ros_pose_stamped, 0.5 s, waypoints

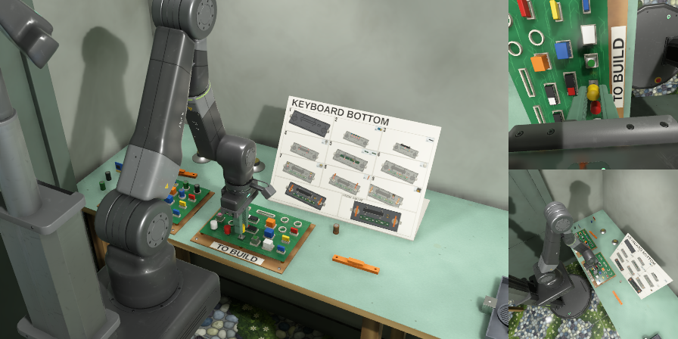R 369 -68 56, 0 0 -100, -100 1 0, 18. Base. Camera -631 -663 1039, 72 40 -57, 47 -88 -2
pose: {position: {x: 0.3691, y: -0.0681, z: 0.0561}, orientation: {x: -0.705, y: 0.710, z: -0.001, w: 0.001}}
gripper: {position: 0.0178}
base: {forward: 0.0000, left: 0.0000, turn_left: 0.000}

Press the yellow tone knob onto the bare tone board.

pose: {position: {x: 0.3689, y: -0.0678, z: 0.0471}, orientation: {x: -0.704, y: 0.710, z: -0.001, w: 0.001}}
gripper: {position: 0.0005}
base: {forward: 0.0001, left: 0.0000, turn_left: 0.000}
